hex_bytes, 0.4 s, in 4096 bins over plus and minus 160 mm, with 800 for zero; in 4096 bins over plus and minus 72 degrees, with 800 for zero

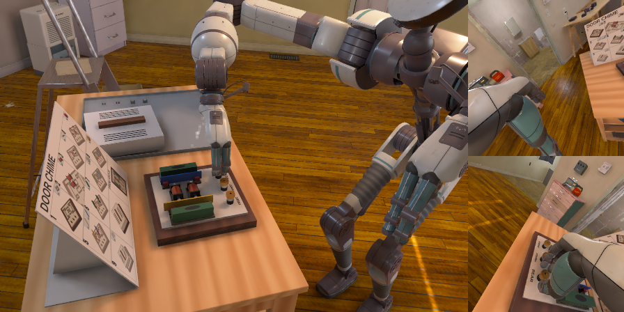R -12 657 900, -1 100 1, 9 1 -100, 27, tips 21 34 153, 34 81 155, 9 82 154. L 325 438 494, 0 100 0, 72 0 70, 119, tips 22 14 152, 30 -130 154, 6 -130 154. Base. Camera 732, 3 57 82, 100 -5 0

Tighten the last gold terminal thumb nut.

7EF7F88007FE7F349DC61800800800800800800800800800800800800800800800000800800800800800800800800800800800800
